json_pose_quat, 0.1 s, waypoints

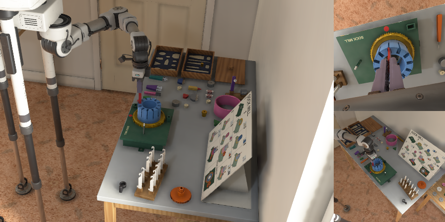R 604 -8 202, 1 -1 -100, -2 100 -1, 4. Base. Camera 937 -1577 1272, -10 80 -59, 98 17 5
{"arm": {"position": [0.604, -0.008, 0.202], "rotation": [0.005, -0.010, 1.000, -0.004], "gripper": 0.004}, "base": [0.000, 0.000, 0.000]}

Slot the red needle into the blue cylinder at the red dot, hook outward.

{"arm": {"position": [0.605, -0.008, 0.198], "rotation": [0.002, -0.006, 1.000, -0.001], "gripper": 0.000}}
